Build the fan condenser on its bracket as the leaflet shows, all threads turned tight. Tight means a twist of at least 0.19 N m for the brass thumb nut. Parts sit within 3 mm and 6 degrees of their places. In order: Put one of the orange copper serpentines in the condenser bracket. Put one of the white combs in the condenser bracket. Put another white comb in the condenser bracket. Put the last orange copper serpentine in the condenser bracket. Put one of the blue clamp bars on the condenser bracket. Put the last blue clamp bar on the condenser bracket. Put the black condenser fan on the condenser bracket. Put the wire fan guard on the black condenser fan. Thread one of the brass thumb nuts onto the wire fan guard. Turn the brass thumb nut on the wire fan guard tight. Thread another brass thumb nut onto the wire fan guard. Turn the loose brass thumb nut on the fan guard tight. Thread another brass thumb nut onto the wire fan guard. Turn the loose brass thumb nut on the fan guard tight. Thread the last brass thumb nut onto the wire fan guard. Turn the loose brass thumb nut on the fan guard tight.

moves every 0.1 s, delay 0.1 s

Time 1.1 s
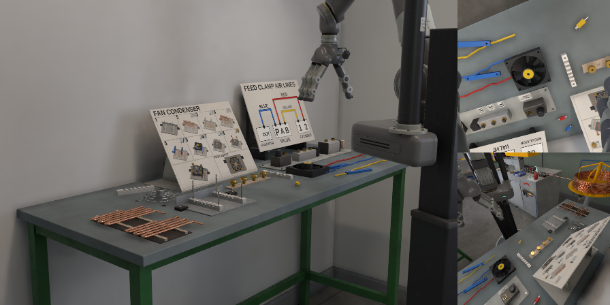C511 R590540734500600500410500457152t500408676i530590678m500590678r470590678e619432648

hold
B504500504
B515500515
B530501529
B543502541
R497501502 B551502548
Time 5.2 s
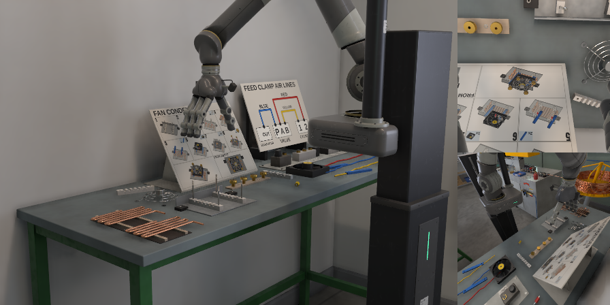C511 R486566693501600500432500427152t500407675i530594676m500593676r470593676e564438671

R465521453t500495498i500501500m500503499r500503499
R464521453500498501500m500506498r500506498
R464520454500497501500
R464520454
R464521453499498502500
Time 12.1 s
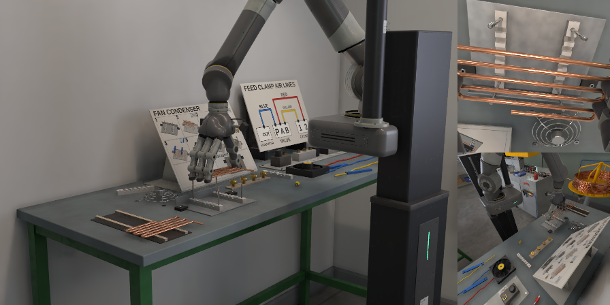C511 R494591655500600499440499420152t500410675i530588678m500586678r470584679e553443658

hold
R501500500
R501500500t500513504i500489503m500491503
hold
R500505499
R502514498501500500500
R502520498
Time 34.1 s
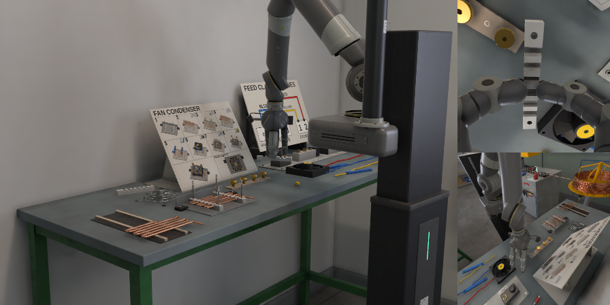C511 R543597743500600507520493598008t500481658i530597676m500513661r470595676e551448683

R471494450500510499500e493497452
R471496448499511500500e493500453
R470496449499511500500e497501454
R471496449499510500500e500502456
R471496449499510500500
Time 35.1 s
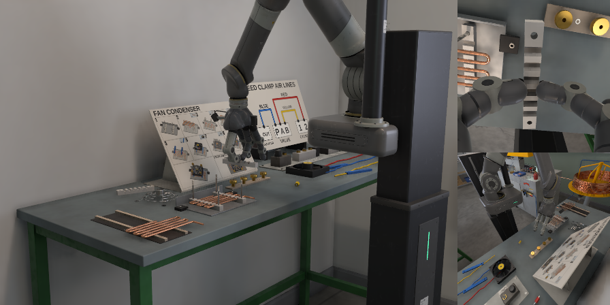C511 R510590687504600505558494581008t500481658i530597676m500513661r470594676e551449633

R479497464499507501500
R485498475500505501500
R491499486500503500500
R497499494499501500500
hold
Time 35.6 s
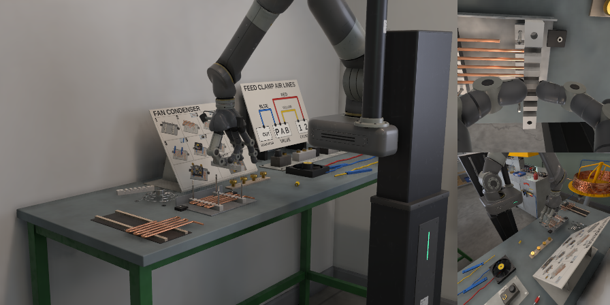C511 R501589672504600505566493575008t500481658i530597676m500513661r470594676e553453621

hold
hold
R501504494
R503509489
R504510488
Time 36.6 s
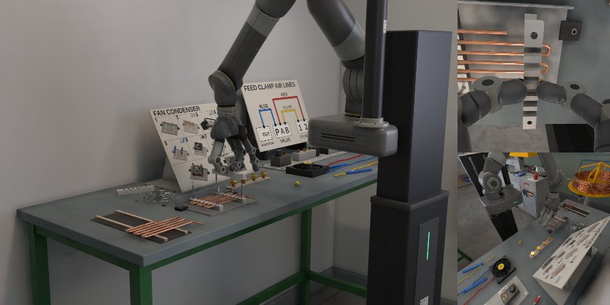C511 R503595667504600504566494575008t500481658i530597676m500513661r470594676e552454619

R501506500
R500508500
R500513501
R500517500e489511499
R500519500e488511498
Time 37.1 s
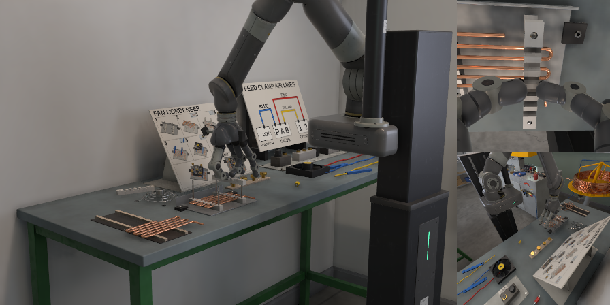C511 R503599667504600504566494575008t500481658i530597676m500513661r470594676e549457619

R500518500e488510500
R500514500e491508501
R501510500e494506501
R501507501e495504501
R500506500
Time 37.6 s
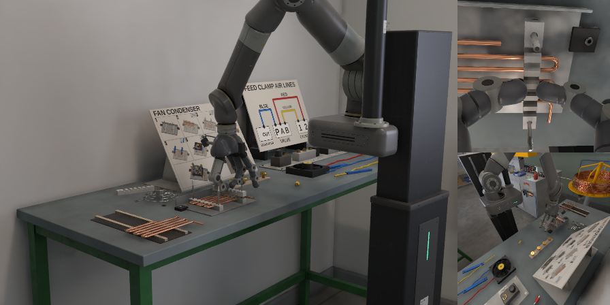C511 R503608667504600504566494575008t500481658i530597676m500513661r470594676e543462618

R500504500
Rt500506498i500499500m500488493
hold
hold
Rt500503499m500494497
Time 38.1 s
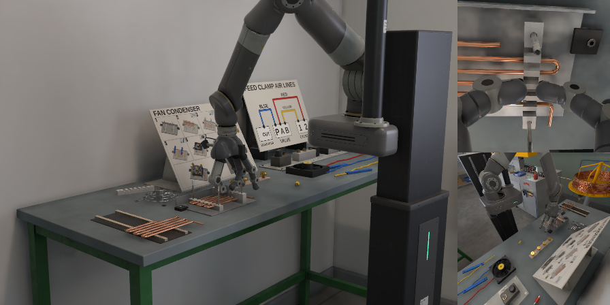C511 R503610667504600504566494575008t500481659i530596676m500512660r470594676e542463619

Rt500500499i500501500m500501500
Rt500499500m500502500
Rt500497500m500503500
R500500500t500495500m500505500
Rt500492500i500507496m500510500r500509496
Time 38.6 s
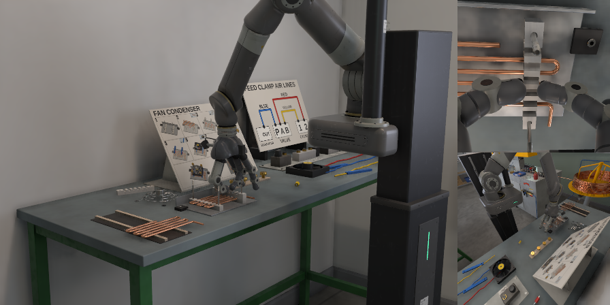C511 R503610667504600504566494575011t500479658i530597676m500514660r470594676e542463619

Rt500486500i500515491m500517500r500519490
Rt500483506i500520487m500523508r500520489
Rt500479515i500516489m500526517r500518488
Rt500473516i500514490m500522514r500513490
Rt500470512i500509493m500522509r500509492
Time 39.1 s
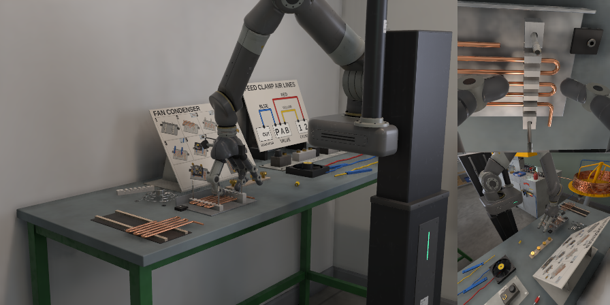C511 R503610667504600504566494575052t500462664i530615665m500538669r470615665e542463619

Rt500463507i500506495m500527503r500506495
Rt500457502m500528501
Rt500457498m500520500
Rt500462494i500501499
Rt500476493
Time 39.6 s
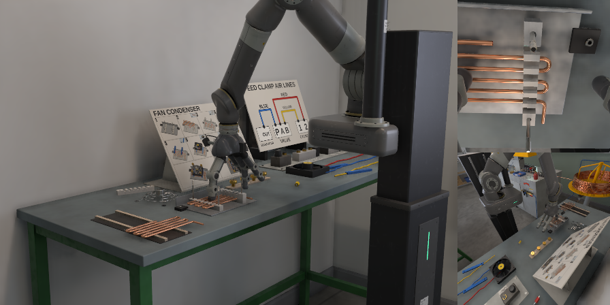C511 R503608667501600503566497575133t500420676i530624658m500576678r470625657e543461621

Rt500486495
Rt500490496
Rt500494497
Rt500496497
R498498496t500498498
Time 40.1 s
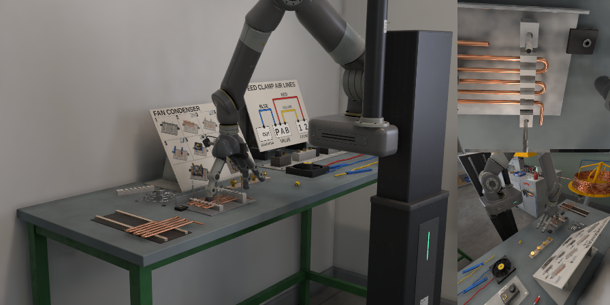C511 R503609667502600503566497575149t500407674i530624657m500579678r470625657e542461621

R498487497t500500499
R499473498t500504501
R501463500501499499500t500511503
R497460503500493500500t500512503
R489463504500485500500
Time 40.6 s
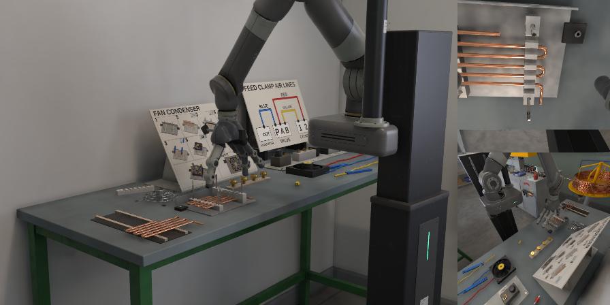C511 R503598666503600504566495575146t500410673i530624657m500579678r470624657e550456619

R484469506500479499500
R482476507500476499500
R481481508499475500500
R481484508499474500500
R481486507499474500500
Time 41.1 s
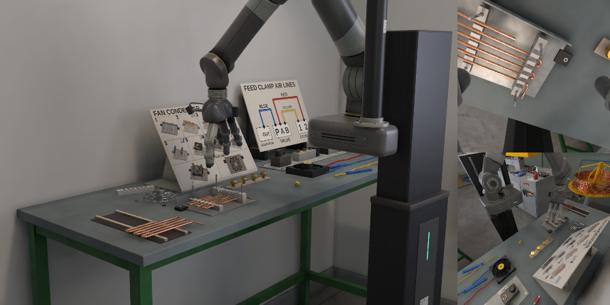C511 R493581670501600504526496596137t500419676i530625657m500579678r470624657e556447627

R481487507500475500500
R481488508500475500500
R480490508499475500500e493501513
R479492508499475500500
R479494507499475500500
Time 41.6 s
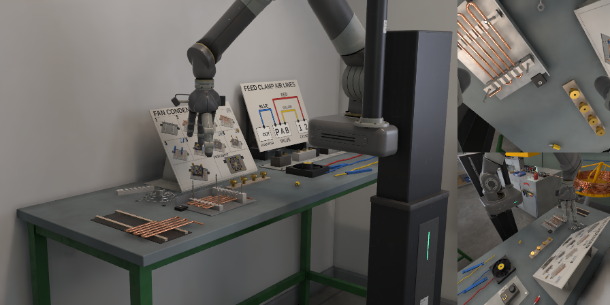C511 R482575675499600503476496597137t500419676i530625657m500579678r470624657e554446635

R478495508499475500500
R477497509500475500500
R475499508500475500500
R475501508499475500500
R474502509499475500500
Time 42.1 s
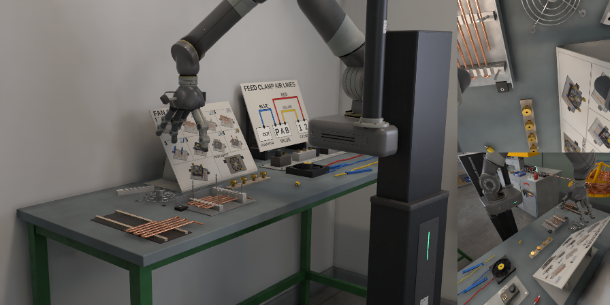C511 R470573679499600502436497577137t500419676i530625657m500579678r470624657e546449643

R473504509499475500500
R472506509500475501500r500502498
R471508509500475501500r500500499e480518512
R470510509500474500500
R470512509500475500500
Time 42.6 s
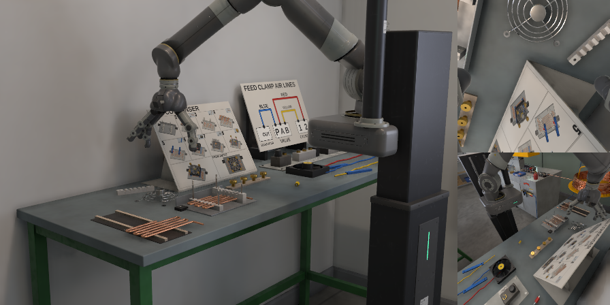C511 R455575684499600501407499537137t500419676i530625657m500579678r470625657e536457652

R469512509499475500500r500501500
R469512509499475500500
R469513510500475501500
R468515509500475501500
R470518509500476501500
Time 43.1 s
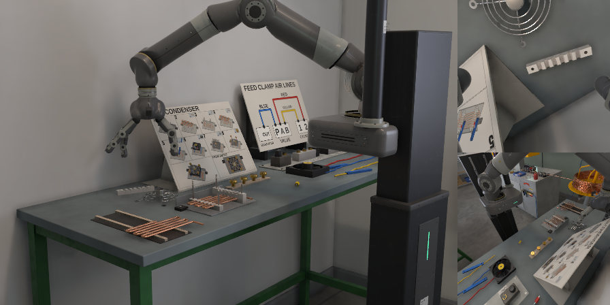C511 R436583689500600500402500483137t500419676i530625657m500579678r470625657e523473662

R474523508500478501500
R479526506500483501500
R487529504500490501500
R493528502500495501500
R497524500
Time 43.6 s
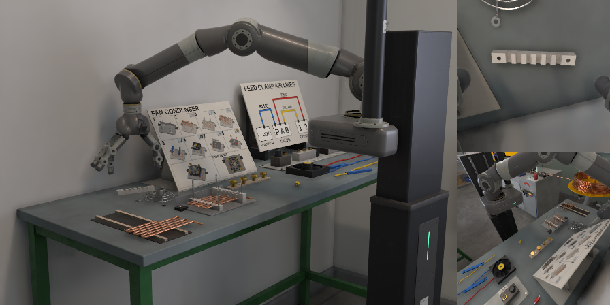C511 R425596693501600500412500453136t500419676i530625657m500579678r470625657e514492669

R499516500
R501507500
hold
hold
hold
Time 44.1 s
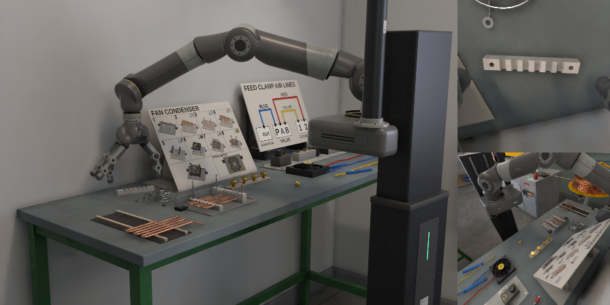C511 R424603693500600500412500452136t500419676i530625657m500579678r470625657e513497670

R501509500
R503517500501499500500
R502519500
R500515499
R500512500
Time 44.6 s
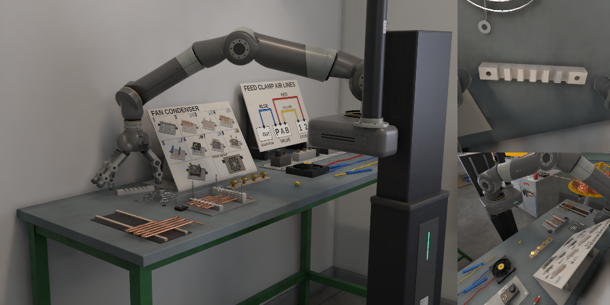C511 R425610692500600500413500451137t500419676i530625657m500579678r470625657e512499670

R500509501
R500504501
R501501500
hold
hold
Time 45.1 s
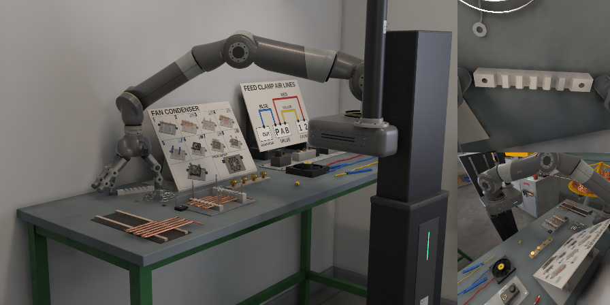C511 R425613693500600500413500451137t500419676i530625657m500579678r470625657e511502670

Rt500504500m500495500
Rt500505500
Rm500494500
Rt500503500m500494500
Rt500502500m500494500
Rt500502500
Rt500500501m500497501
Rt500503501i500495504m500492501r500497503
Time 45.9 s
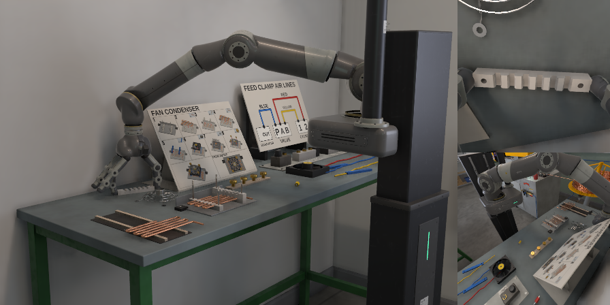C511 R425613692500600500413500451124t500423676i530625657m500571678r470625657e511501670

Rt500505502i500493506m500491502r500492507
Rt500507501i500493506m500490501
Rt500507501i500492506m500490501r500491507
Ri500492506r500492506
Ri500492506r500493505
Ri500492505r500493505
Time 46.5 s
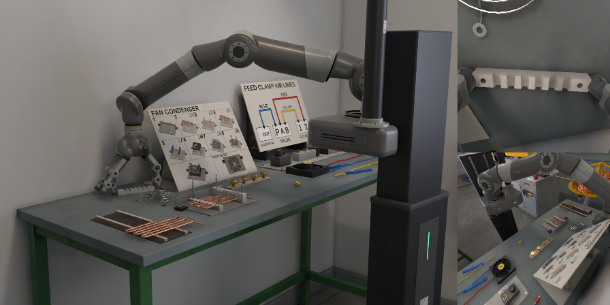C511 R425613692500600500413500451121t500425676i530614665m500570678r470614666e511501670

Ri500492505r500494504
Ri500492505
R500499500i500492504
R500495500
R499490499r500498501
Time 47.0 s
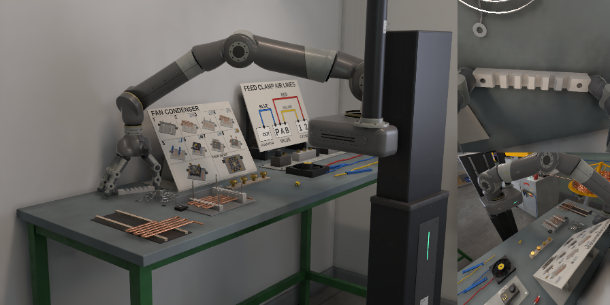C511 R425613692500600500413500451121t500425676i530604672m500570678r470607671e511501670

R498486493500497500500i500497501
R496486484500492500500
R492491468500485500500r500498501
R489497455500478500500
R488501450500476499500e497513476
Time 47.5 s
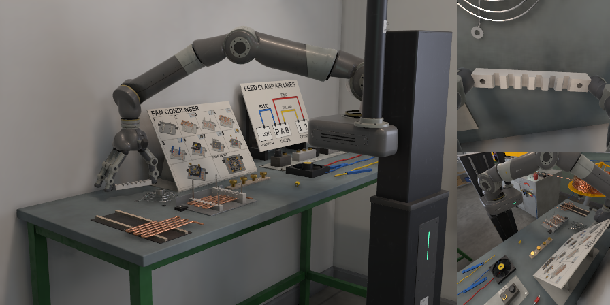C511 R422607685499600500420500440122t500424676i530597675m500569678r470604672e512499667

R488502452500477500500r500498501
R490504462500482500500
R494507476500488500500
R497509489m500491501r500498501
R499509497
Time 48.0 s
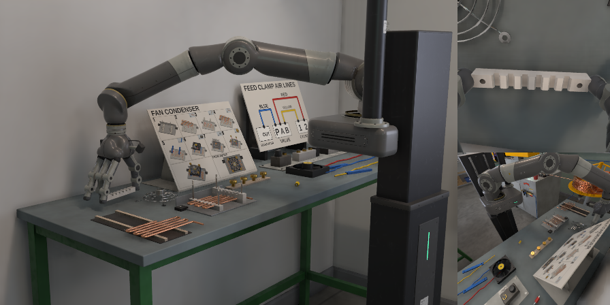C511 R417609663500600501448501415122t500424676i530597675m500569678r470602673e510507657

R500508500
R500507500
R500504500
R500501500500499501500
hold
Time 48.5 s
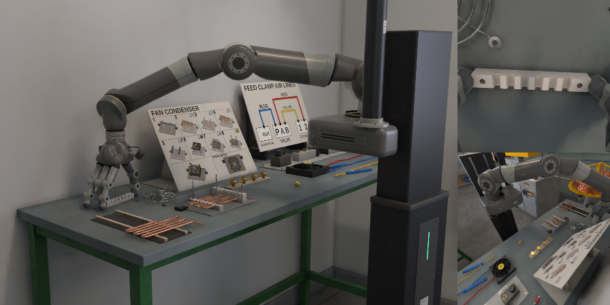C511 R416613662500600500448500414122t500424676i530597675m500569678r470601674e509510657

hold
Rt500505501m500493501r500499500
Rt500502500m500498500
Rt500499500m500501500r500501500
Rt500498500m500502500r500501500
Rt500496500m500503500
hold
Ri500503498m500504500r500503498
Ri500514493m500506500r500513492
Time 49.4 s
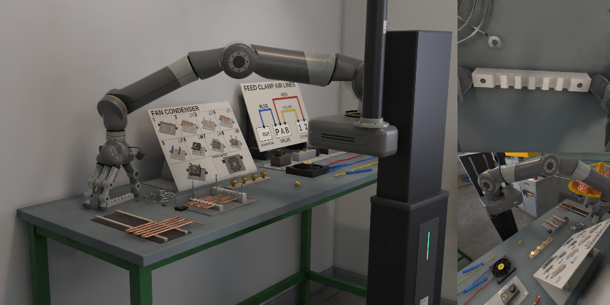C511 R416613662499600500449500414129t500420676i530597675m500573678r470601674e509509657

Rt500501500i500517490r500515490
Rt500501500i500520487r500515490
Rt500500501i500514490r500512491
Rt500499500i500510492r500509492
R501498501i500506495
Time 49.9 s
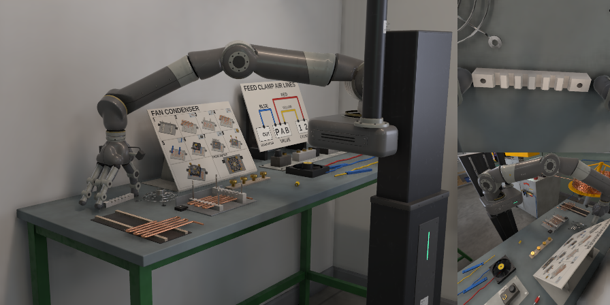C511 R416613662499600500449500414135t500420676i530616664m500578678r470617664e509509657

R501488501r500504497
R500478500r500503497
R500473499r500505496
R501477500500500499500
R500486501
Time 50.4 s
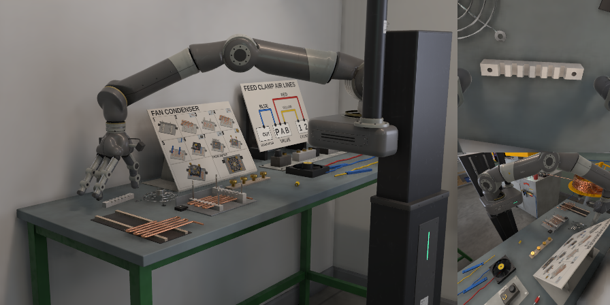C511 R417605662499600500449500414136t500419676i530624657m500578678r470623658e510503657

hold
R500500500
hold
R500500500500501500500t500504500m500495500
R500500500500504500500t500512500m500488500
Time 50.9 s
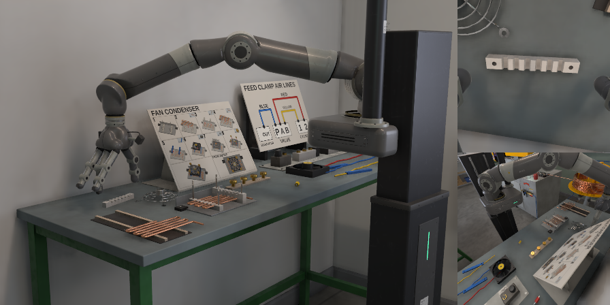C511 R416602662500600500449500414136t500419676i530624657m500578678r470625657e511502657

R500500500500507500500m500488500
R500500499499509500500t500509500m500488500
R501501499499512500500t500506500m500488500
R501501501500513501500t500505500m500487500
R500500500500513501500t500506500m500488500
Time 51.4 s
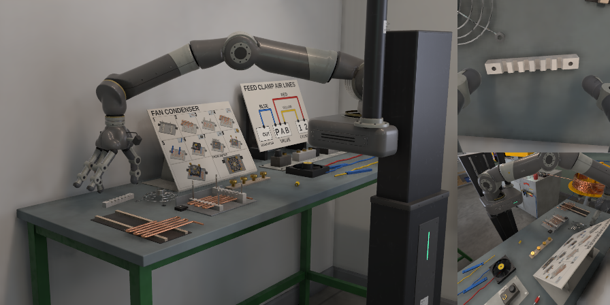C511 R416602662500600500436500423108t500431676i530624657m500563678r470625657e511503657

R500500500499513500500t500508500m500488500
R500500500499513500500t500509500m500488494
R500501500500514501500t500510500m500488490
R501500500500514501500t500510500m500487483
R501500500500513501500t500509500m500488487
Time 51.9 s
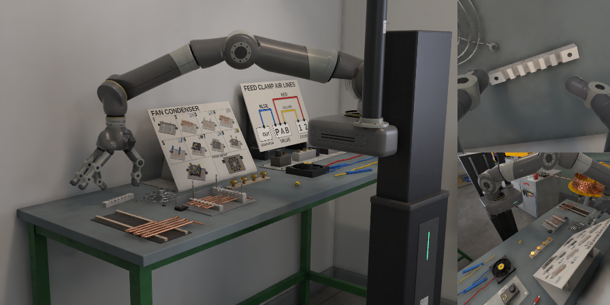C511 R416602661499600499418498442079t500440676i530624657m500543673r470625657e511501656

R500500500500513501500t500509499m500489492
R500501500499513500500t500511491m500490497
R500501500499513500500t500512487m500494499
R500501500500513501500t500512484m500495500
R500500499500513501500t500512488
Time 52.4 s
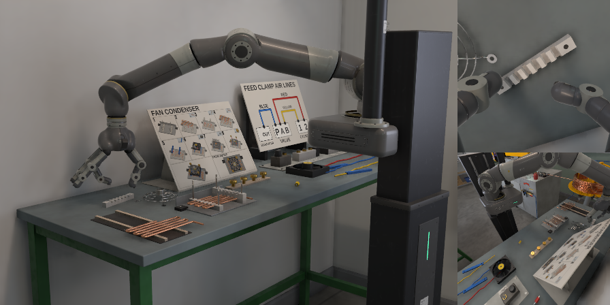C511 R416603661497600499406497465046t500456670i530624657m500526660r470625657e511501654

R501500499500513501500t500509493
R501501501500513500500t500507498
R500501501500514500500t500505500
R500501500500514501500t500505501
R500501499500513501500t500499500i500500501m500498499r500499501
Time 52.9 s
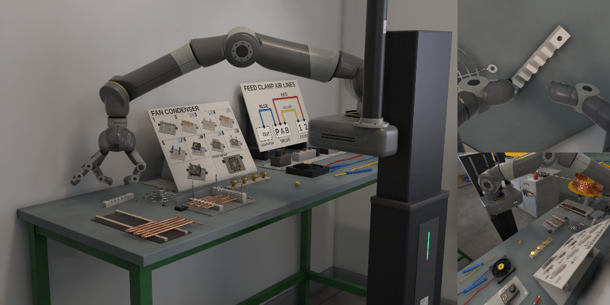C511 R416603661496600500400496491031t500470657i530624657m500524660r470625657e511500652

R500500500500513501500t500500499i500494505m500495498r500495504
R501501500500513501500t500501500i500500501m500499500r500499500
R501501499500513501500t500503499i500499501m500497499r500498502
R500501500500513500500t500503501i500505496m500503501r500503497
R500501500500513500500i500504496
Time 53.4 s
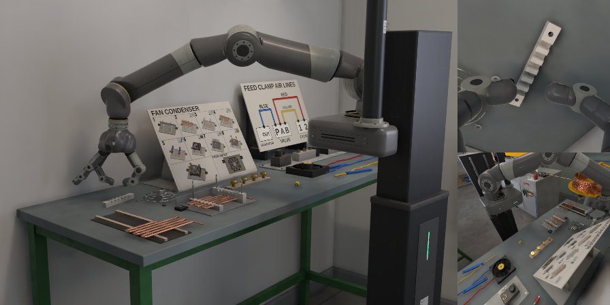C511 R417604661495600501402494517026t500472657i530620661m500521659r470622659e512499650

R500502500500513501500r500501499
R500501499500513501500i500503497r500505496
R500501500500513501500i500503497r500505496
R500503500500512500500r500503497
R500504500501509500500
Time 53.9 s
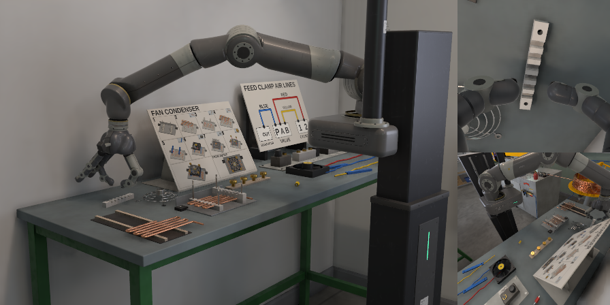C511 R416605661494600502410493542026t500474658i530621660m500524660r470625657e512500648

R500504500501506501500i500503497
R501502500500503501500r500503497
R501500500
R500500500i500503497
hold
